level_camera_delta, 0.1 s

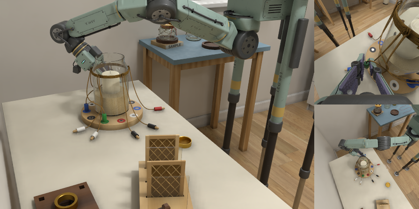R -149 446 1079, 70 68 -20, -27 0 -96, 12. Base. Camera 522, 1 44 90, 100 -2 0

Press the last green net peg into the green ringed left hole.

R509510487498498494494 B500500500
